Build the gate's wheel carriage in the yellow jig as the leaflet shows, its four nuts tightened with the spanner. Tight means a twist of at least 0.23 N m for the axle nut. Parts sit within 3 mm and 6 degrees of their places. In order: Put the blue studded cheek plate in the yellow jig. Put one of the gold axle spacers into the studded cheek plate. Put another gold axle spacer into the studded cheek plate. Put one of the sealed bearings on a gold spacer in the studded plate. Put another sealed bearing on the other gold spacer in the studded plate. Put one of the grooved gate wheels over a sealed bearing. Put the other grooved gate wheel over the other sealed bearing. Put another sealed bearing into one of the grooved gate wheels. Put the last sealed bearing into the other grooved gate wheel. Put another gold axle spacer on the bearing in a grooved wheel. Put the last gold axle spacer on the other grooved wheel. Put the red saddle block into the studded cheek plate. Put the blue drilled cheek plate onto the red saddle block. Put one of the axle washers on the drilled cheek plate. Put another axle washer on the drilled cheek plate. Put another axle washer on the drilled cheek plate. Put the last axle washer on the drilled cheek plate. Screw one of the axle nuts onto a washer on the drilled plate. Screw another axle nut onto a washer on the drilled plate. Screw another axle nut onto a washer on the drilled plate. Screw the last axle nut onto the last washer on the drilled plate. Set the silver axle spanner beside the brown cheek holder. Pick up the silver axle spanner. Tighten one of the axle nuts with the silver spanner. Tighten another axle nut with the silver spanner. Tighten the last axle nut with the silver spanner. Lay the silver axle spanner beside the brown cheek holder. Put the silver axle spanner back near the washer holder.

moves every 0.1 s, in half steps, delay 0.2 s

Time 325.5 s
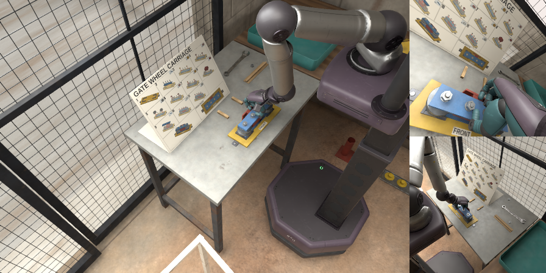C554 R537753462500600500436500577012t518528606i517567608m507543574r490540566l479539560e538619423

R471500446
R497498447t505501500
R534498481
R555498520t501500500
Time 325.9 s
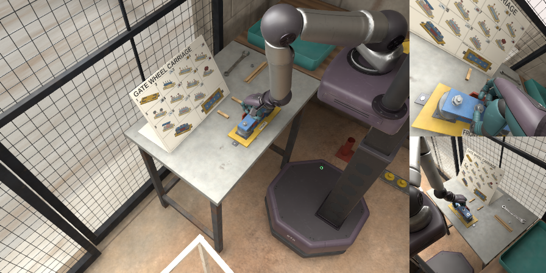C554 R533754456500600500438500579013t516527607i517567608m507543574r490540566l479539560e540618418

R535500545
R508500548t499500500
R467500517500504500500
R448500481500506500500e515492460
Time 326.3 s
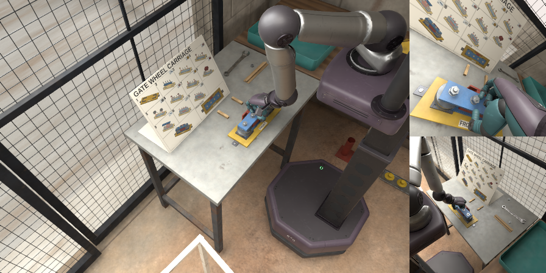C554 R539754458500600500438500579013t518527607i517567608m507543574r490540566l479539560e539619419

R469498456e521494439
R498498451
R535500484t503502500
R556500518
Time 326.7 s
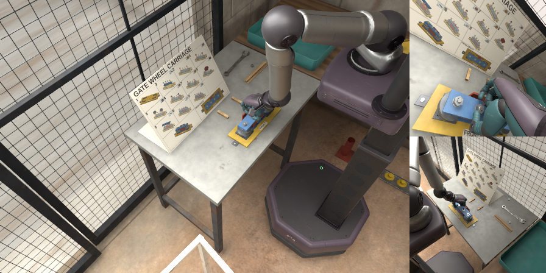C554 R533754458500600500440500580014t515526607i517567608m507543574r490540566l479539560e541618416

R537498545
R510500548
R466498519500504502500
R448500483t499499500
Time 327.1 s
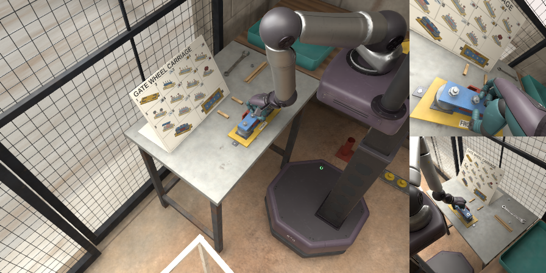C554 R539754458500600501440500580013t518528607i517567608m507543574r490540566l479539560e540619417

R467498456500504500500
R496498451t503501500
R534500481t504502499
R556500516t501501500e492512513
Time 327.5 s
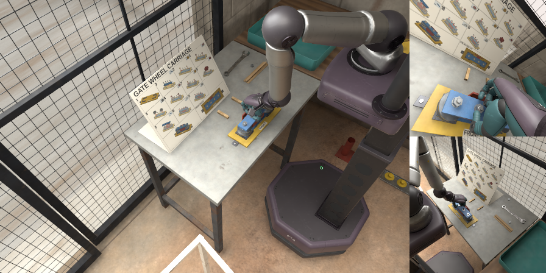C554 R533754457500600500442500581014t516526607i517567608m507543574r490540566l479539560e541618416

R537498543
R510500548
R468498519
R448498485
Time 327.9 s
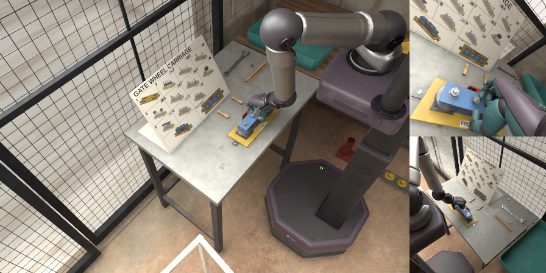C554 R538754458500600500442500582013t518527607i517568608m507543574r490540566l479539560e540619416

R467498456
R496498451
R538500480t503502499
R560500514t501500499
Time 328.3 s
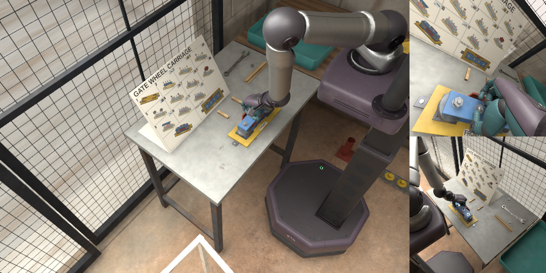C554 R533753456500600500442500582013t516527607i517567608m507543574r490540566l479539560e541618415

R551500525
hold
Ri500497499
hold
